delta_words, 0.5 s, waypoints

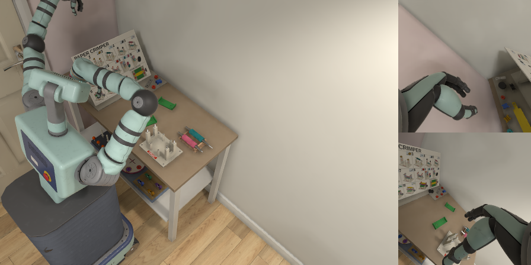R -297 989 992, 0 100 0, 69 0 73, 81, tips 13 -10 103, 18 89 104, 3 90 105. L -544 959 1525, 0 100 0, -28 0 -96, 29, tips 12 -19 105, 20 -60 105, 5 -60 105. Base. Camera 1363, 7 78 62, 100 -9 0

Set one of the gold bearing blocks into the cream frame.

R down 2 away 6 tipaway 0 L down 5 away 5 tipaway 0 close 1t500500500i500500500m500500500 B500499500
